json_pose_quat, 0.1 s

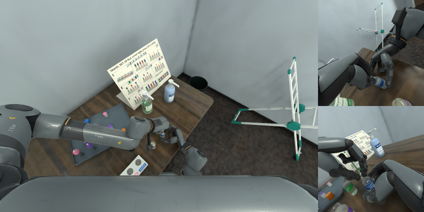R 377 -29 38, 24 88 -40, 97 -26 0, 46, tips 17 16 123, 26 78 124, 6 78 125, -13 40 67. L 375 -19 88, 10 -3 -99, -49 87 -8, 2, tips 17 -39 124, 24 -57 124, 6 -57 125, -14 -43 56. Base. Head 0 57. Camera 120 0 727, 55 0 -84, 0 -100 0
{"right": {"position": [0.377, -0.029, 0.038], "rotation": [0.331, -0.663, -0.511, -0.435], "gripper": 0.046, "thumb": [0.017, 0.016, 0.123], "index": [0.026, 0.078, 0.124], "middle": [0.006, 0.078, 0.125], "ring": [-0.013, 0.040, 0.067]}, "left": {"position": [0.375, -0.019, 0.088], "rotation": [0.046, -0.256, 0.965, -0.027], "gripper": 0.002, "thumb": [0.017, -0.039, 0.124], "index": [0.024, -0.057, 0.124], "middle": [0.006, -0.057, 0.125], "ring": [-0.014, -0.043, 0.056]}, "base": [0.000, 0.000, 0.000], "head": [-0.002, 0.994]}

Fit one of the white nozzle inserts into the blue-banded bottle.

{"right": {"thumb": [0.017, 0.015, 0.123], "middle": [0.006, 0.078, 0.124], "ring": [-0.013, 0.040, 0.066]}, "left": {"position": [0.375, -0.019, 0.085], "rotation": [0.045, -0.256, 0.965, -0.027], "gripper": 0.000, "thumb": [0.019, -0.053, 0.119], "index": [0.024, -0.051, 0.122], "middle": [0.006, -0.047, 0.119], "ring": [-0.013, -0.043, 0.057]}}
